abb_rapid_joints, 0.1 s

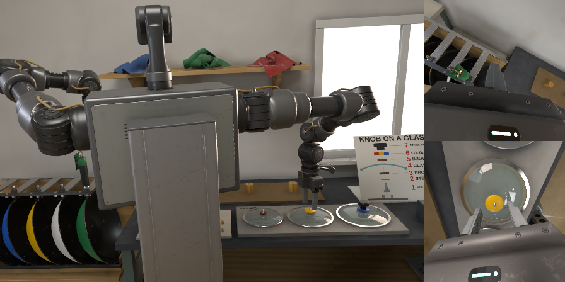R joints 83 87 -117 108 -58 -10 15, 302 -571 881, 0 0 -100, -100 -6 0, 55. L joints 112 30 -107 113 -71 -29 -8, 632 201 1168, 70 1 -71, 1 -100 0, 0. Torso joints 827. Base. Camera -861 87 1497, 94 -22 -26, -24 -97 -5
T_ROB_R: MoveAbsJ [83.4,86.8,-116.9,107.9,-57.9,-10.2,14.9], vmax, fine, tool0;
T_ROB_R: g_MoveTo 55.2;
T_ROB_L: MoveAbsJ [112.1,29.8,-107.1,113.4,-71.4,-29.2,-8.1], vmax, fine, tool0;
T_ROB_L: g_MoveTo 0.0;
Set_torso [827.2];
Set_base [0.0,0.0,0.0];

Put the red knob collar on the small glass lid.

T_ROB_R: MoveAbsJ [85.3,86.3,-114.6,112.1,-62.8,-10.9,19.8], vmax, fine, tool0;
T_ROB_L: MoveAbsJ [112.0,29.9,-107.1,113.2,-71.3,-29.2,-8.3], vmax, fine, tool0;
T_ROB_L: g_MoveTo 0.4;
